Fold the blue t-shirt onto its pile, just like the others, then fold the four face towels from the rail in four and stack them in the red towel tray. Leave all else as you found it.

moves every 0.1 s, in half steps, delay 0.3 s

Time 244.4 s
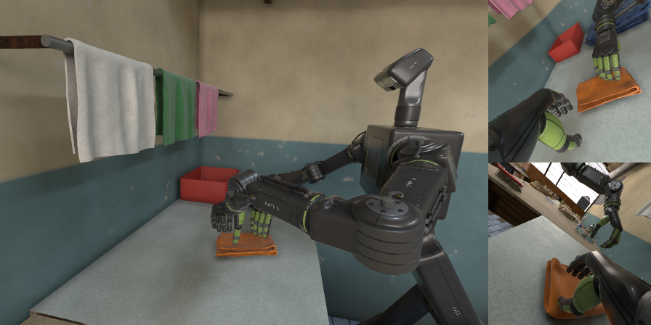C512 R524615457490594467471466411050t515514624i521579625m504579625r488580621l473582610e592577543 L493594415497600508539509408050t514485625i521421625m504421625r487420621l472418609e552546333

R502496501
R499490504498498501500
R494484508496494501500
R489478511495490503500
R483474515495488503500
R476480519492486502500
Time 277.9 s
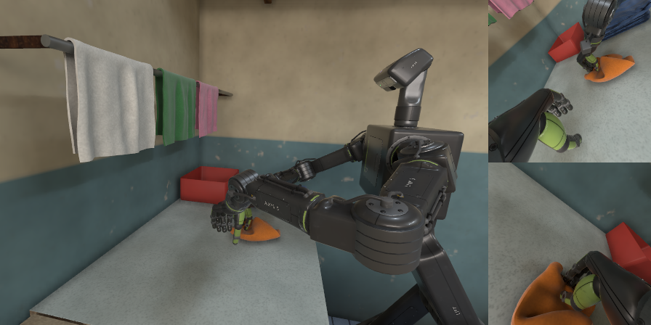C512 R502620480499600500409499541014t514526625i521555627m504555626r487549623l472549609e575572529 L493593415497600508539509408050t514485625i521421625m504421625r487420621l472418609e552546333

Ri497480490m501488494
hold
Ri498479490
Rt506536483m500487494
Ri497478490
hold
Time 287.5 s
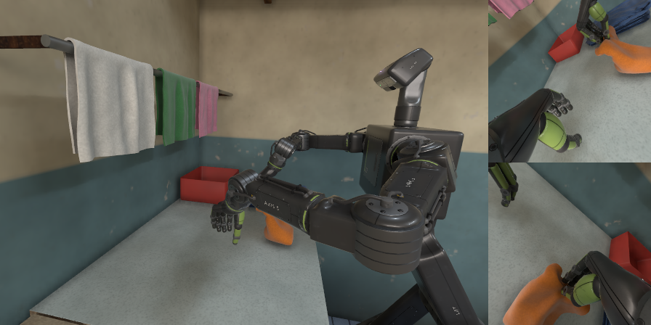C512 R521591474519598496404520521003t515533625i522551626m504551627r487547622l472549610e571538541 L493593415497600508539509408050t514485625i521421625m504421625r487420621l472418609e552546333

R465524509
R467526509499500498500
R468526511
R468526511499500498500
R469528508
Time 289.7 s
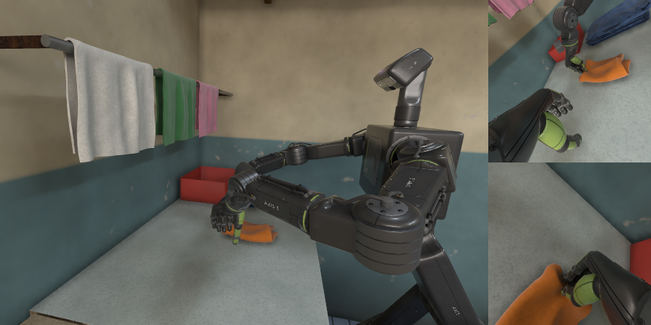C512 R491617481525597495406526520003t515533625i521551626m504551627r487549622l472550610e564551524 L493593415497600508539509408050t514485625i521421625m504421625r487420621l472418609e552546332

Rt500484501i500518499m501515500r502509499
Rt500494500i500507499m500506499r501506500l501506499
Ri500501500m500501500
Rt500501500
Rt500501500
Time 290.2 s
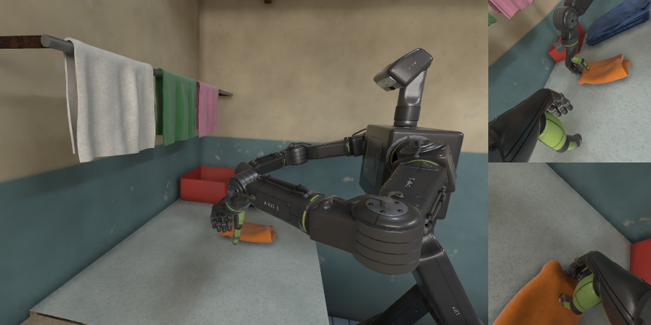C512 R491617481525597495406526520043t515518624i521576625m504575625r488572622l472575609e564551525 L493593415497600508539509408050t514485625i521421625m504421625r487420621l472418609e552546332

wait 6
R498488501501500502500t500495500i500505500m500505500r500506500l500505500
R494478502502500506500
R492468502502500508500t500496500
R497462503501500510500
R511456501501500512500e504474524
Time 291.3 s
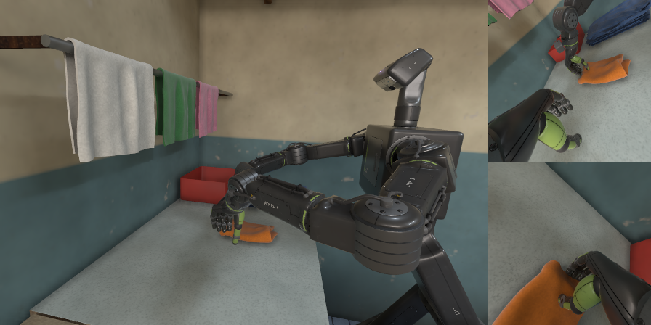C512 R490616481524597495405525520045t515517624i521577626m504577625r487577622l472580609e564550525 L493593415497600508539509408050t514485625i521421625m504421625r487420621l472418609e552546332

R527456499503500512500e508476529
R540458495503500512500e513480534
R550460493501500512500e518488537
R556468491502500514500e520492536
R556478491504500514500
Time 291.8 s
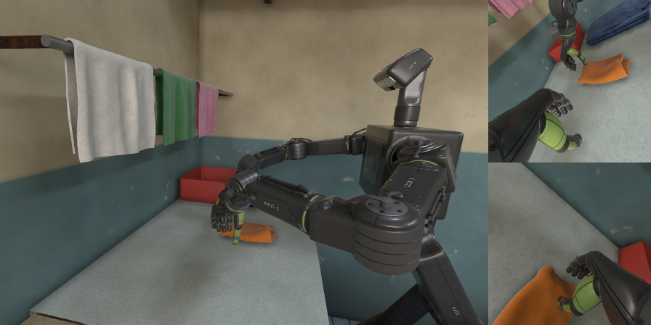C512 R492606481514599497403515521050t515514624i521579626m504579625r487580622l472582609e566545532 L493593415497600508539509408050t514485625i521421625m504421625r487420621l472418609e552546332

R554488492503500512500
R551492490503500510500
R553496490503500510500
R553496490503500510500
R555496489503500510500e509504512
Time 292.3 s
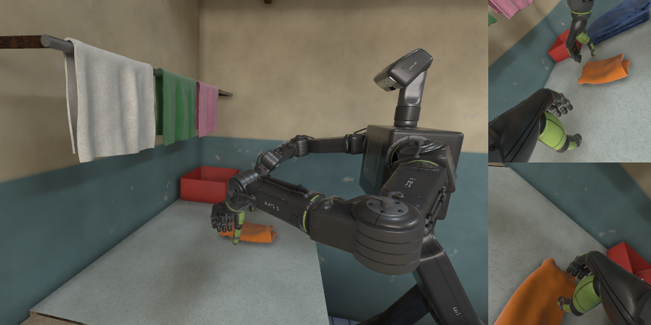C512 R506599478501600499402501521050t515514624i521579626m504579625r487580622l472582609e571544540 L493593415497600508539509408050t514485625i521421625m504421625r487420621l472418609e552546332

R557496489503500510500e506500509
R555498489503500510500
R549498491503500510500
R540500494502500506500
R528498495501500504500
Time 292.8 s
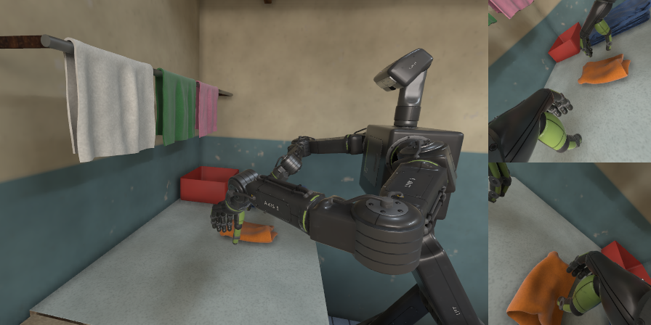C512 R520599475491600502403491521050t515514624i521579626m504579625r487580622l472582609e573545543 L493593415497600508539509408050t514485625i521421625m504421625r487420621l472418609e552546333

R516498498
hold
hold
hold
R506502507501500504500t500505500i500498500m500499500r500495500l500495500
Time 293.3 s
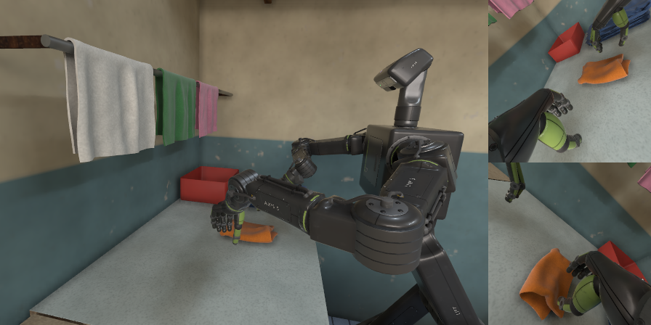C512 R527598474486599503403486521050t515514624i521579626m504579625r487580622l472582609e574547543 L493593415497600508539509408050t514485625i521421625m504421625r487420621l472418609e552546333

R511506511502502508500t501516498i500492499m500496499
R517512518503504512500t500506500i500497500m500498500
R520516521504504515500t501515497i500491499m500494499
R523520523505504519500t499494501i500501500m500498500
R523524523505506519500i500501500e514524505
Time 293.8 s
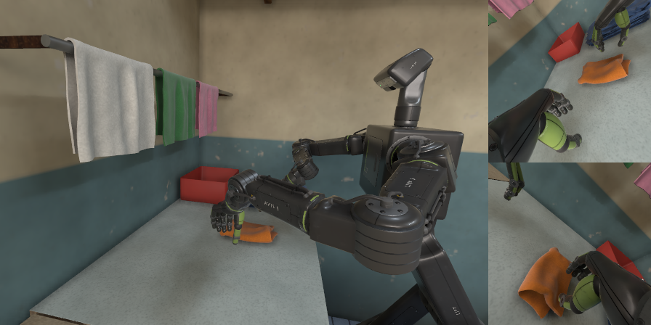C512 R529600476481598504404481522035t516525624i521574625m504576625r487575622l472577609e575549544 L493593415497600508539509408050t514485625i521421625m504421625r487420621l472418609e552546333

R520526521505506519500e511522501
R518528520506506521500t500497500e510526497
R517530516506506521500
R514530513505506519500
R511530510505504511500
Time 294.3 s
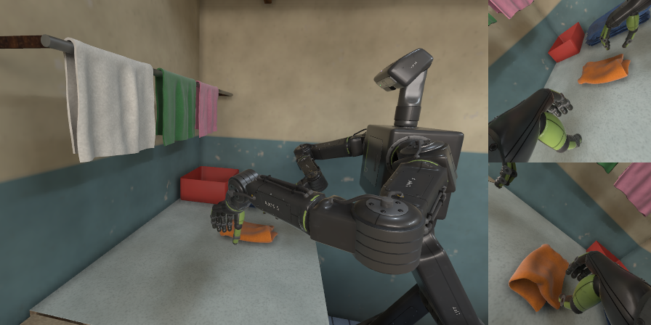C512 R533607482464593510411462525040t515519624i521574625m504574625r487575622l472577609e579556546 L493593415497600508539509408050t514485625i521421625m504421625r487420621l472418609e552546333

R508532508503502505500
R506530507
R503528505e503510497
R503522503e501506498
R502516501e501506498
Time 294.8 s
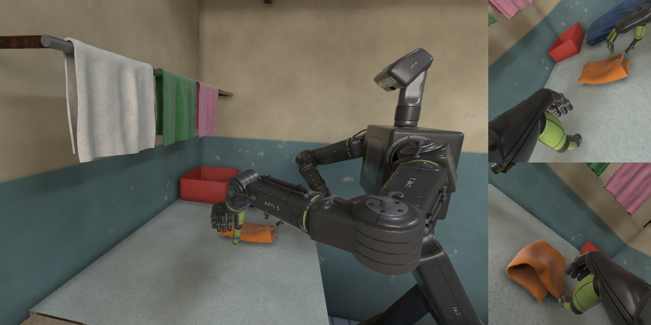C512 R535615484455588515416453527040t515520624i521574625m504574625r487575622l472577609e581563544 L493593415497600508539509408050t514485625i521421625m504421625r487420621l472418609e552546333

Re500502500
R502500501
hold
hold
R501498502
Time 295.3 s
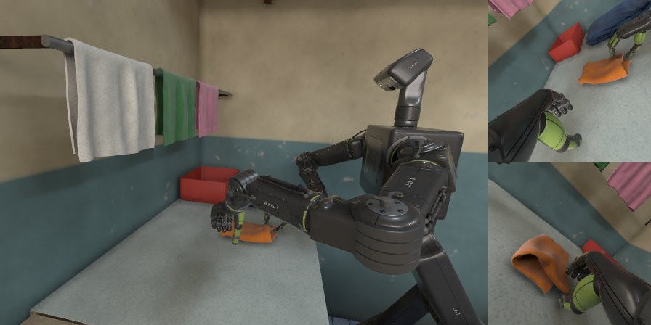C512 R535619485455588515416453527040t515520624i521574625m504574625r487575622l472577609e582564544 L493593415497600508539509408050t514485625i521421625m504421625r487420621l472418609e552546333

R499498502
R497498505
R495498505
R495498505
R495498505
R495498505
R495498503
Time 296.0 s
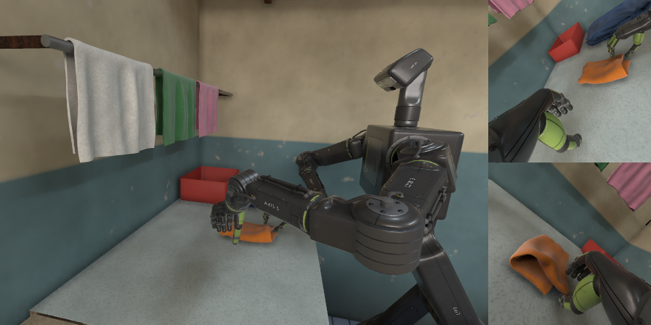C512 R534619485456588515416453527040t515520624i521574625m504574625r487575622l472577609e582563544 L493593415497600508539509408050t514485625i521421625m504421625r487420621l472418609e552546333

R497500503
R499500502
hold
R501498502
hold
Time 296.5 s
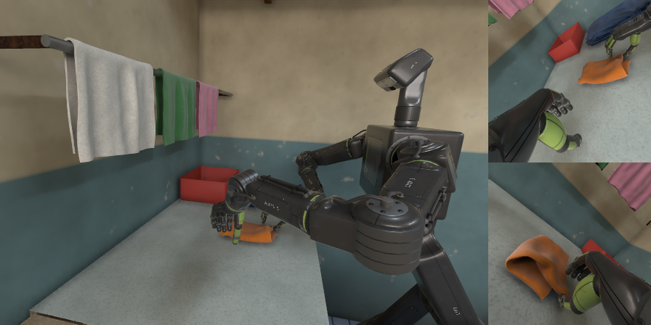C512 R532620486455588515416453527040t515520624i521574625m504574625r487575622l472577609e582563544 L493593415497600508539509408050t514485625i521421625m504421625r487420621l472418609e552546333

hold
Rt500505500i500495500m500496500r500494500l501494500
hold
Ri500495500m500496500r500494500l500495500
Rt500503500i500495500m500496500r500494500l500495500
Rt500503500i500495500m500496500r500494500l500495500
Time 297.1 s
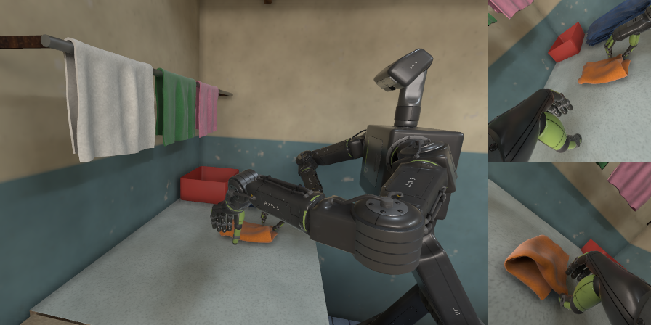C512 R532620486456588515416453527033t515523624i521570625m504571625r487571622l473572609e582563544 L493593415497600508539509408050t514485625i521421625m504421625r487420621l472418609e552546333

Rt500504500i500495500m500496500r500494500l500495500
Rt500504500i500495500m500496500r500494500l500495500
Rt500504500i500495500m500496500r500494500l500495500
Rt500504500i500495500m500496500r500494499l500495500
Rt500504500i500495500m500496500r500494499l500495500
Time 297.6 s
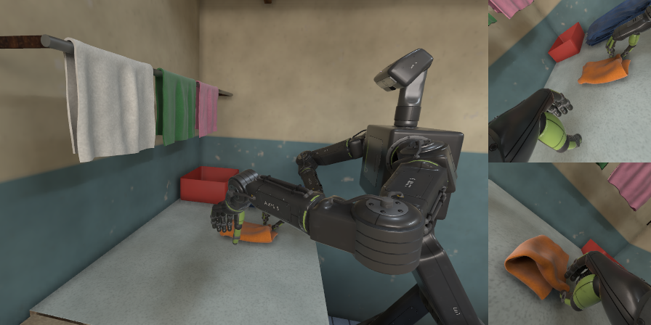C512 R532620486456588515416453527021t515528624i521563625m504565625r487562622l472565609e582563544 L493593415497600508539509408050t514485625i521421625m504421625r487420621l472418609e552546333

Rt500504500i500495500m500496500r500494500l500495500
Rt500504500i500494500m500496500l500495500
R502498501t500504500i500494500m500496500r500495500l500495500
Rt500505500i500494499m500496500r500494500l500495500
R502500501t500505500i500494498m500495500l500495500
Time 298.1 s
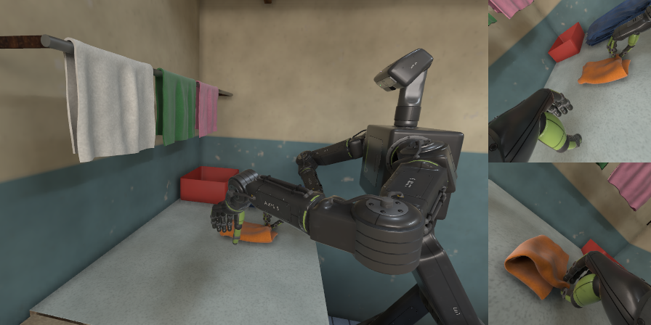C512 R532620486456588515416453527009t515534624i521555626m504559625r487553622l472557609e582563544 L493593415497600508539509408050t514485625i521421625m504421625r487420621l472418609e552546333

Rt500506500i500494498m500495500l501495500
R502500501m500495500
R502500501t500502499m500494500
R502502501i499499499m500493499
Rt501512497i499496499m500497498
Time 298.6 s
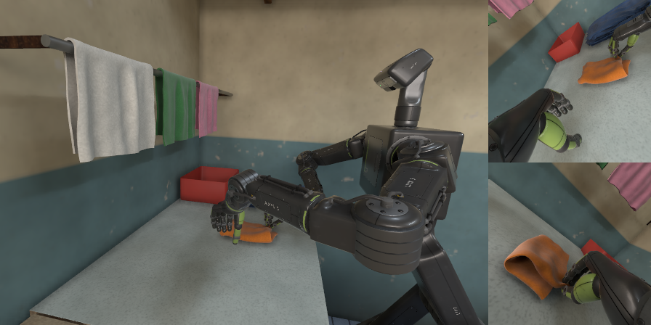C512 R532620486455588515416453527002t515536626i522552626m504554626r487547622l473549609e582563544 L493593415497600508539509408050t514485625i521421625m504421625r487420621l472418609e552546333

Rt502527491i498489496m501495496
R502500501t504539482i498481491m501492494
Rt505541479i498478489m501489494
R502500501
hold
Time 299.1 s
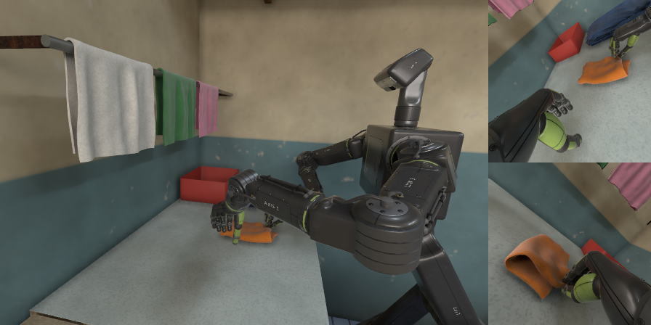C512 R532620486456588515416453527000t515538625i520552626m504552626r487547622l473549609e582563544 L493593415497600508539509408050t514485625i521421625m504421625r487420621l472418609e552546333

R502500501
hold
R502500499
hold
R502500501
hold
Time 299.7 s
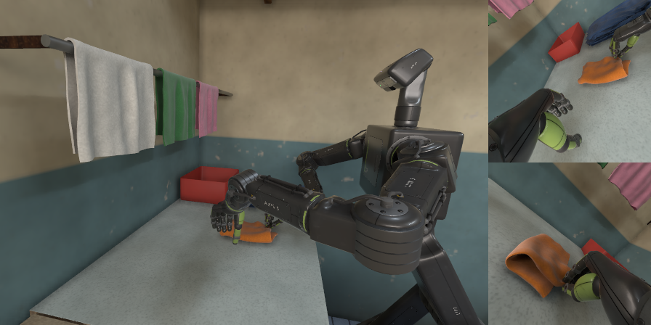C512 R532621486456588515416453527000t515539625i521553626m502552625r487547622l473549609e582564544 L493593415497600508539509408050t514485625i521421625m504421625r487420621l472418609e552546333

R501500502
hold
hold
R502498501
hold
hold
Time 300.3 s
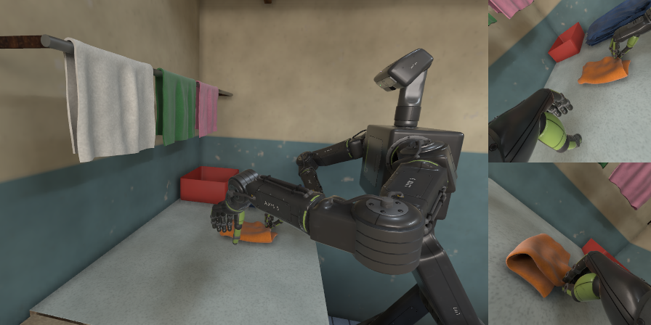C512 R532621486455588515416453527000t515539625i521553626m502552625r487547622l473549609e582564544 L493593415497600508539509408050t514485625i521421625m504421625r487420621l472418609e552546333

hold
R502490501
R502482501498500499500e495484503
R504472499497500495500
R503466497498500494500
R503462497498502494500
R503462495496502493500
R502464491496500493500
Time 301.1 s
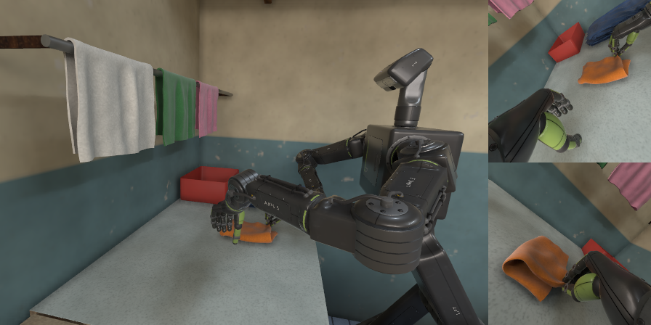C512 R532616486458590514415456527000t515539625i521553626m502552625r487547622l473549609e581560545 L493593415497600508539509408050t514485625i521421625m504421625r487420621l472418609e552546333

R503466487498500492500
R503466479498502492500e479486485
R503468472496502493500e476486480
R502470468496502493500e475490476
R499470465498502492500
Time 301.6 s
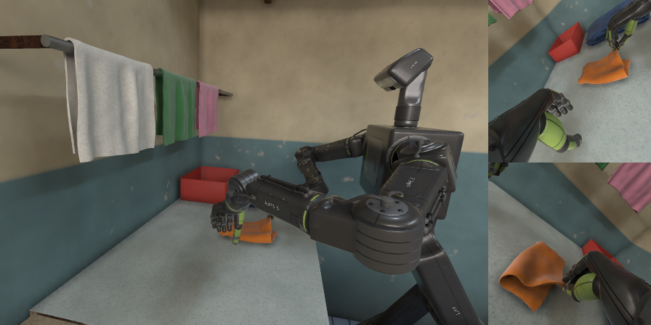C512 R532606482465593511412463530000t515540625i521553626m502552625r487547622l473549609e578556545 L493593415497600508539509408050t514485625i521421625m504421625r487420621l472418609e552546333

R498472463497502490500
R498474461495502491500
R496478462496502493500
R495478464498502494500
R493480467498502494500e477490467
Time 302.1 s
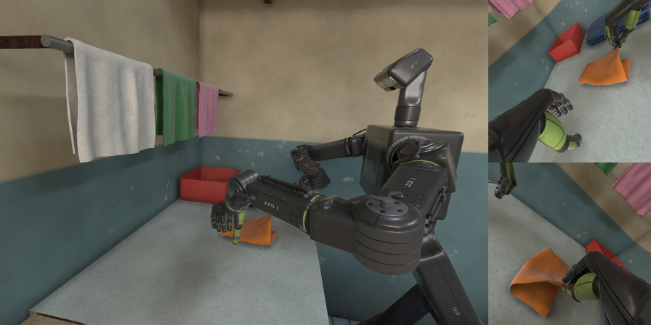C512 R532600472472596509410471532000t515540625i521553626m502551625r487547622l473549609e572555537 L493593415497600508539509408050t514485625i521421625m504421625r487420621l472418609e552546333

R493480467
R491480465497500497500
R491484465
R491486467499500496500
R492488471499500496500
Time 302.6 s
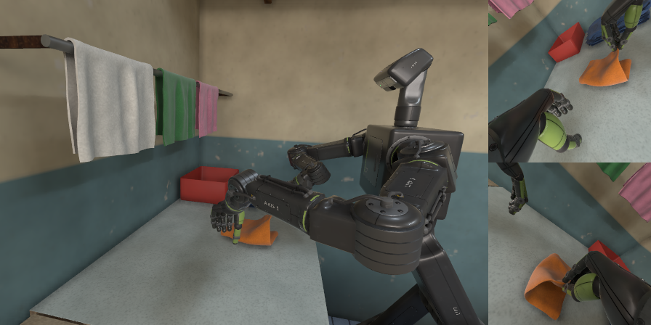C512 R530595462477597508409476534000t515540625i521553626m502551625r487547622l473549609e566554527 L493593415497600508539509408050t514485625i521421625m504421625r487420621l472418609e552546333

R494490479
R496492485498500499500
hold
hold
hold
